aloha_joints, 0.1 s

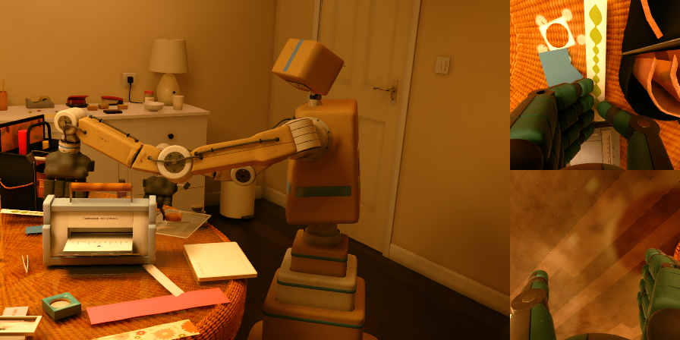R joints 50 14 62 15 -103 -82, 662 -242 577, 0 0 -100, 0 100 0, 156, tips 0 -96 181, 43 93 184, 14 93 184, -14 93 184, -43 93 184. L joints 74 30 45 24 -107 111, 754 344 793, 10 -1 -100, 36 -93 4, 4, tips 0 17 180, 43 -12 183, 14 -12 183, -14 -12 183, -43 -12 183. Torso joints 296. Camera -71 1832 1362, 17 -95 -25, -98 -19 6
[1.283, 0.517, 0.784, 0.421, -1.866, 1.944, 0.02, 0.000, 0.017, 0.180, 0.043, -0.012, 0.183, 0.014, -0.012, 0.183, -0.014, -0.012, 0.183, -0.043, -0.012, 0.183, 0.868, 0.239, 1.079, 0.256, -1.790, -1.431, 1.00, 0.000, -0.096, 0.181, 0.043, 0.093, 0.184, 0.014, 0.093, 0.184, -0.014, 0.093, 0.184, -0.043, 0.093, 0.184, 0.296]

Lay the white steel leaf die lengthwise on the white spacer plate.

[1.197, 0.537, 1.003, 0.450, -1.891, 2.008, 0.00, 0.000, -0.002, 0.171, 0.043, -0.005, 0.180, 0.014, -0.005, 0.180, -0.014, -0.005, 0.180, -0.043, -0.005, 0.180, 0.868, 0.238, 1.077, 0.255, -1.788, -1.432, 1.00, 0.000, -0.096, 0.181, 0.043, 0.093, 0.184, 0.014, 0.093, 0.184, -0.014, 0.093, 0.184, -0.043, 0.093, 0.184, 0.296]
